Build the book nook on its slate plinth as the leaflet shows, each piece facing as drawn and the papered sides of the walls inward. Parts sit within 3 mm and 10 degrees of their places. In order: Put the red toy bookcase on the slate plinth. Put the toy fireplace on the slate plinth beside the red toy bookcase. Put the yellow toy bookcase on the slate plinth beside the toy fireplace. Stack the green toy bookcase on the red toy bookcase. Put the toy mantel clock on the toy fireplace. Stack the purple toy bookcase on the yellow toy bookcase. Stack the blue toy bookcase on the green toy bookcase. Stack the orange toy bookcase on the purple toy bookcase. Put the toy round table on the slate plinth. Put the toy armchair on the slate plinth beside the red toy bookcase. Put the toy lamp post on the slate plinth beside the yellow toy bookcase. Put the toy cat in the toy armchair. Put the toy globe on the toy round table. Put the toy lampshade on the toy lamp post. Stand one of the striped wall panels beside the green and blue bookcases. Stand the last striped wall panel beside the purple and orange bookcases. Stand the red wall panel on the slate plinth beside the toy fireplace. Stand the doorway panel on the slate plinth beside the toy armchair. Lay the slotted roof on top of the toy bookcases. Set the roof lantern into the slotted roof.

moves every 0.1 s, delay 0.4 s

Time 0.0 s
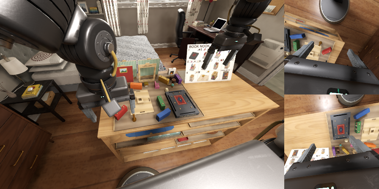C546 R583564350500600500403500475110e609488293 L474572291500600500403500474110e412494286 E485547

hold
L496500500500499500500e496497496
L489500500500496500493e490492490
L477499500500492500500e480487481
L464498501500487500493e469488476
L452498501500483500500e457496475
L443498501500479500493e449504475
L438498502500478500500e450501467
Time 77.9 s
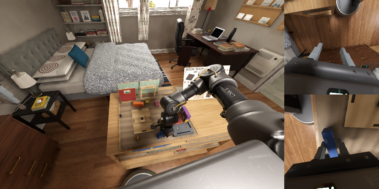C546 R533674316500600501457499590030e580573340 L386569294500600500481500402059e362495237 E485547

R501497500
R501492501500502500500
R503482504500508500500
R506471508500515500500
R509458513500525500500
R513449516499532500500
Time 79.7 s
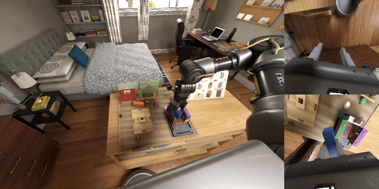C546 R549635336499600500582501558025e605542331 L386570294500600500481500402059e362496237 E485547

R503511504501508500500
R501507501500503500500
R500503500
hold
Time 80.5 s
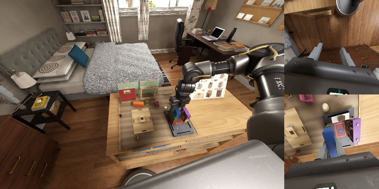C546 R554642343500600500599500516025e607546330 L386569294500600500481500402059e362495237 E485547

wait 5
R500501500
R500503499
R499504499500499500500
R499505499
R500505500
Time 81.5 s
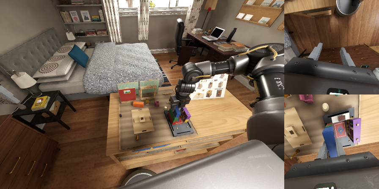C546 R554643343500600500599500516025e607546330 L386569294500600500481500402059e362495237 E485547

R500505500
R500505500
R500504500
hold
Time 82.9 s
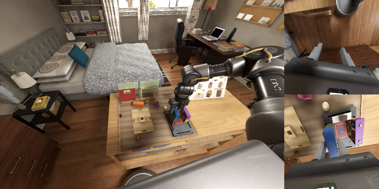C546 R554646343500600501599500517040e606549331 L386569294500600500481500402059e362495237 E485547

R500494500
R500487500
R500478500
R496471502500503500500e499480498
R489470505499509500500e491478502
R479476511498517500503
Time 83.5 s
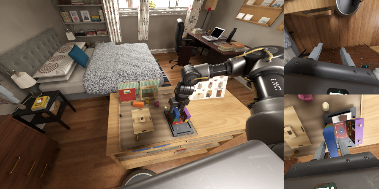C546 R554645343500600501599500517040e607547330 L386569294500600500481500402059e362495237 E485547

R469486517497525500500
R460495523496532500505
R454502526496537501500
R452507527496539501500
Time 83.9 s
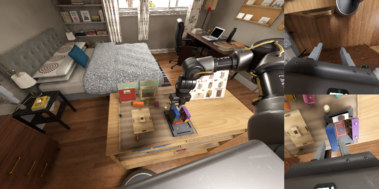C546 R552635344499600500599500512040e606541330 L386569294500600500481500402059e361495237 E485547

R453510526497539502500
R452515526497540502503
R453521526498539503500e459520510
R452527526498539503500
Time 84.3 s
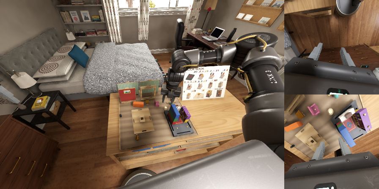C546 R535632353498600495593500464045e588542338 L386569294500600500481500402059e362495237 E485547

R452532527499539504500
R452534527499539504500
R456536526500537504500
R461533523500533503500
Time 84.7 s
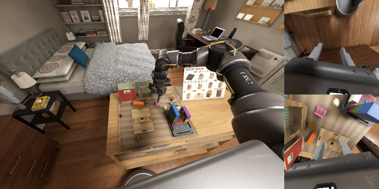C546 R518637363493600493566500424048e574547342 L386569294500600500481500402059e362495237 E485547

R469529518501526503500
R479522512501518502500
R489515507502510501500
R496507504
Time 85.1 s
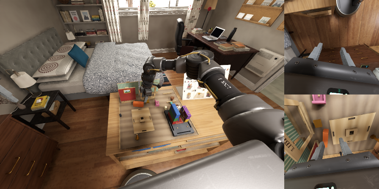C546 R499650374485599497518499402048e557560344 L386568294500600500481500402059e362495236 E485547

R500504501
hold
R501500500500500500500
hold
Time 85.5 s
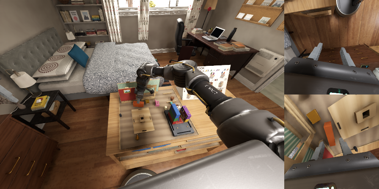C546 R490660379483599502489500401048e546569342 L386568294500600500481500402059e362495236 E485547

hold
hold
R500503500 Le498497501
R500507500
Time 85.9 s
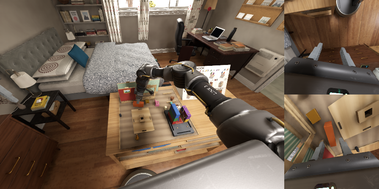C546 R490660379483598502489500401048e546569342 L386568294500600500481500402059e362495236 E485547

R500514501
R499520501
R499522500
R500522500
R500517500
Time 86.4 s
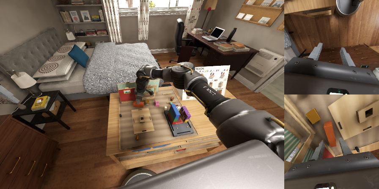C546 R489663380483598502489500401048e545571342 L386569294500600500481500402059e362495237 E485547

R500511500
R500505500
hold
hold
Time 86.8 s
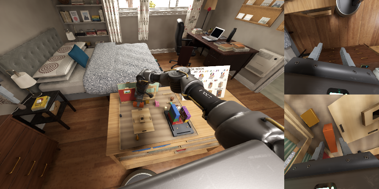C546 R489671380483598502489500401048e542576340 L386570294500600500481500402059e362495237 E485547

R500499500500500500460
R501499500500500500460
R500500500500500500460
R500500500500500500467
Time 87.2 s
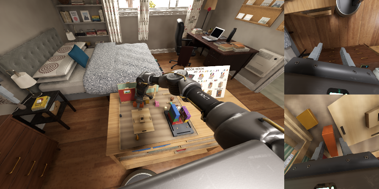C546 R489674380483598502489500401048e541579339 L386569294500600500481500402059e362495237 E485547

hold
hold
hold
hold
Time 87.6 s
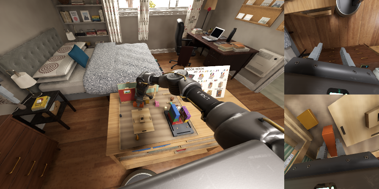C546 R489674380483598502489500401025e541578339 L386570294500600500481500402059e362495237 E485547

R500497500
R501492500
R501481500
R502471499500499500500
R506461497500496500500
R515456494500492500500
R527456490500484500500e540465507
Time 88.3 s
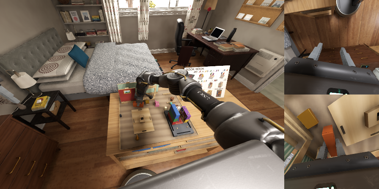C546 R489673380483598502489500401025e541578340 L386570294500600500481500402059e362495237 E485547

R539459486499477500500
R551464482499470500500
R556468479499467500500
R560470477499465500500
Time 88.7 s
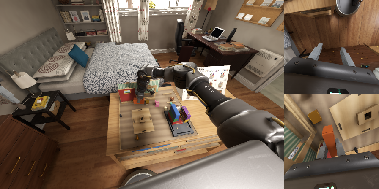C546 R492659379483598502494501400025e549569343 L386570294500600500481500402059e362495237 E485547

R560471477499464499500
R560474477499464499500
R561478477499463499500e545473484
R564484477499462499500
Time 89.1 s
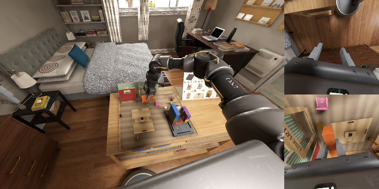C546 R513642371483598495537501407025e576553342 L386569294500600500481500402059e362495237 E485547

R565489476499461500500
R565493476499461500500
R565495476500462499500
R560500478500464499500
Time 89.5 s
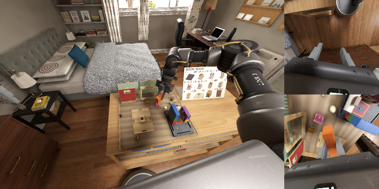C546 R537632362489599488578501437025e594542336 L386569294500600500481500402059e362495237 E485547

R553506480500468499500
R541515485499476499500
R527522490500484500500e512508492
R513526496500492500500
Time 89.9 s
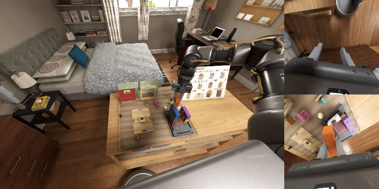C546 R563629352497599484599501485025e611539326 L386569294500600500481500402059e362495237 E485547

R505525499500497500500
R500518500
R500510500
R499504500
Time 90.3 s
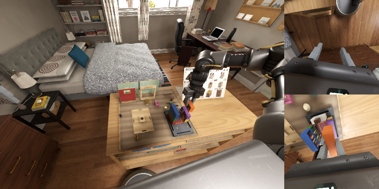C546 R577635347502599483599500514025e617542323 L386569294500600500481500402059e361495237 E485547

R500501499
hold
hold
hold
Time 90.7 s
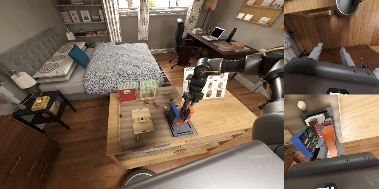C546 R578643346503599483599500517025e617546323 L386570294500600500481500402059e362495237 E485547

hold
hold
hold
hold
hold
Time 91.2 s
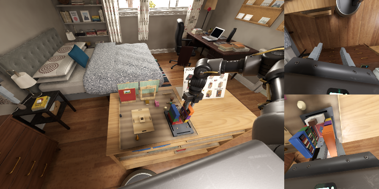C546 R578643346503599483599500517025e617546323 L386570294500600500481500402059e362495237 E485547

R500501500
R499502500
R499504499
R499505499
R500505499
R500505500
R500505500
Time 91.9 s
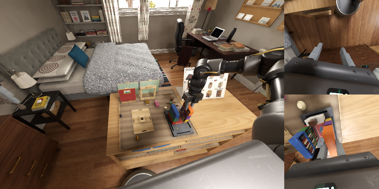C546 R578644346503599483599500517025e616546323 L386570294500600500481500402059e362495237 E485547

R500504500
hold
hold
hold
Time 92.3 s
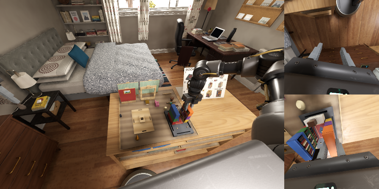C546 R578646346503599483599500517025e616547324 L386570294500600500481500402059e362495237 E485547

R500501500500500500515
hold
R500500500
hold
R500495500
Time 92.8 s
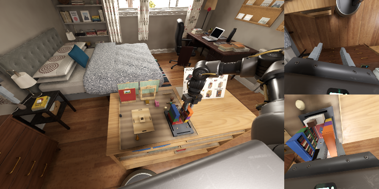C546 R578646346503598483599500517025e616547324 L386570294500600500481500402059e362495237 E485547

R500491500
R500484502501501500500
R499479506501501500505
R496478517502501500500
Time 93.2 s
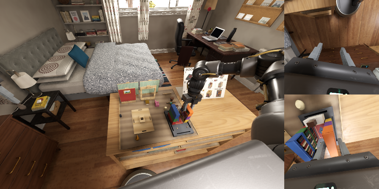C546 R578646346503598483599500517040e616547324 L386570294500600500481500402059e362495237 E485547

R493481530503502501512
R490490543504503501500e478491514
R489500553505504501503
R488511556505503500500
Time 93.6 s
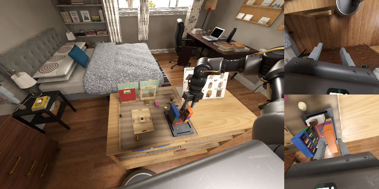C546 R577639348503599484599500516045e616544323 L386570294500600500481500402059e362495237 E485547

R488520555506504500500
R489529553506504500500
R490536549506503500500
R491540543505502500500
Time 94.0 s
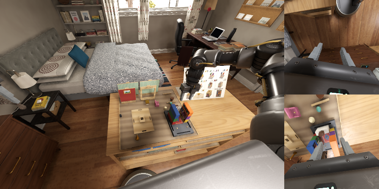C546 R574636363501599489599501512055e609542328 L386570294500600500481500402059e362495237 E485547

R492540536505502500500
R495536525504502500500
R497531515
R499521506
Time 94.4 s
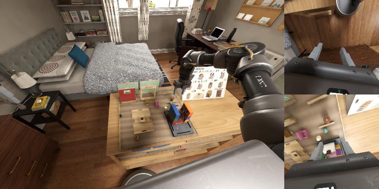C546 R569648386500600496600500507055e588553339 L386570294500600500481500402059e362495237 E485547

R500513502
R501506500
hold
hold
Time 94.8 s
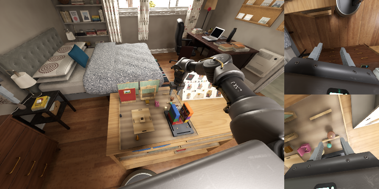C546 R567662396500600499600500505055e578564341 L386570294500600500481500402059e362495237 E485547

hold
hold
R500502500500502500500
R500506500500503500500
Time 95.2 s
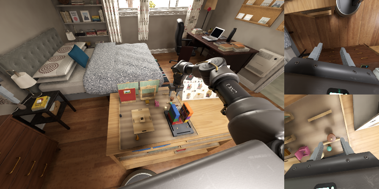C546 R567664396500600500600500505055e578565341 L386570294500600500481500402059e362495237 E485547

R499511500500504500500
R499514500500504500500
R500516500500503500500
R500516500
R500513500
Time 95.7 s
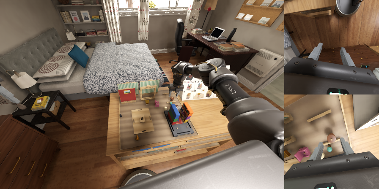C546 R567666396500600500600500502055e578566341 L386570294500600500481500402059e362495237 E485547

R500509500
R501504500
hold
hold
